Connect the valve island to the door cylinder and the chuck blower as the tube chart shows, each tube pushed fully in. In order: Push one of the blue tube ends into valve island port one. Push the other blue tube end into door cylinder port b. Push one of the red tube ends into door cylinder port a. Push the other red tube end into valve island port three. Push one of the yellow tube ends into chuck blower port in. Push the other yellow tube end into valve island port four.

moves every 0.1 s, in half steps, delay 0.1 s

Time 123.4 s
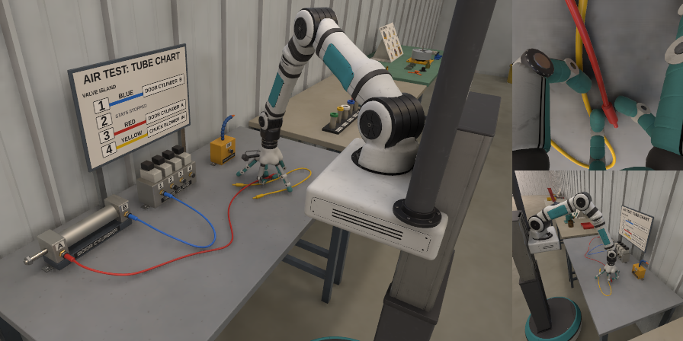C530 R517696575499600500549500587038t500476630i610464632m516523633r483523632l388464629e542546529

Rt500501503m497496500
R501504498t500501503m497496500r503496500
Rt500501503m497496500r503496500
Rt500496503m497496500r503496500
Rm497496500r503496500
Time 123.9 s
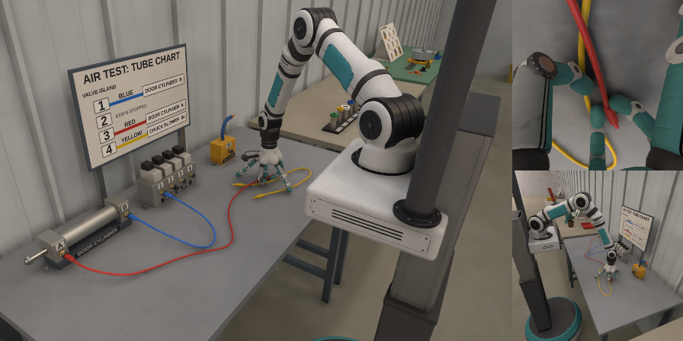C530 R516696574500600500549501587026t500480630i611464631m512517633r487517633l388464629e542546529

Ri502499498m496496500r503496500
Rm496496500r504496500
Rm496496499r505496499
Rm495495499r505496499
Rr506496499
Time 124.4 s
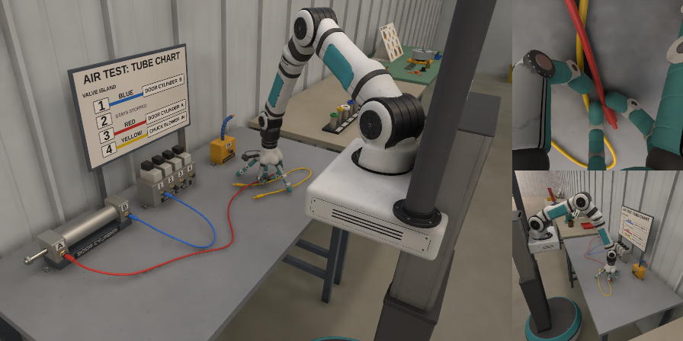C530 R517696575500600500549500587021t500478630i611464631m511512634r489512634l388464629e542546529

Rm494495498r506496498
Rt500498502m497500498r507495498
Rm497500498
Rr507496498
Rr507495499
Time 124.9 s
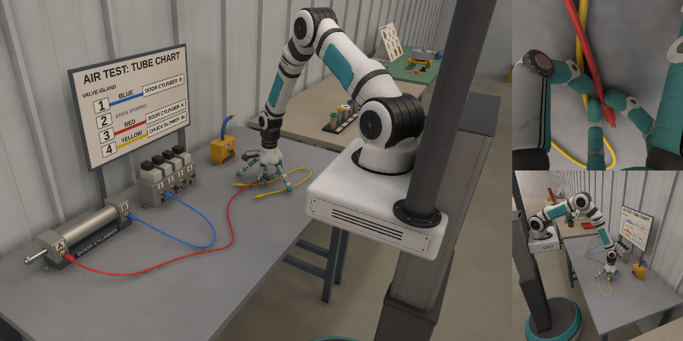C530 R517696575500600500549500587017t500477630i611464631m511509634r490508635l388464629e542546529

Rr507495501
Rr507495500
Rr507496499
Rt500502500m494498496r506498496
Rt500509495i499500501m489493491r509493490l504501503
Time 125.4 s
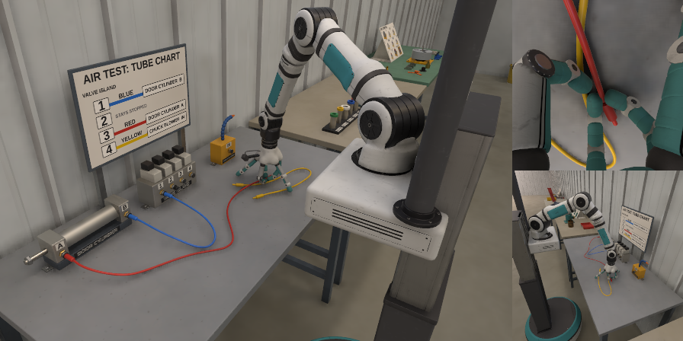C530 R517696575500600500549500587013t500477630i611464631m512509634r495502635l388464629e542546529

Rt500515491i496501503m486488486r513488484l506502505
Rt500515490i493502506m485488485r514488483l506502505
R501496498t500510494i494502505m485490487r515490487l506502505
R503490497t500509495m485490488r515490487l506502505
R503482497i493503505l506502505
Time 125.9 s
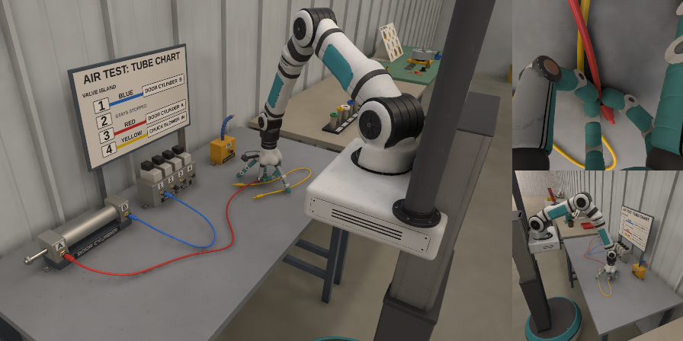C530 R516697575500600500549500587005t500487626i607465635m511503631r495497631l393465634e542547529

R501470498t500507496i494502505m485492489r514492488l506502504
R501458498t500505498i494502504m487494492r512494491l506502504
R501450498t500503499i494502504m488496494r510497493l507502504
R501458498l507502504
R501478498i496501502m488495493l507502504
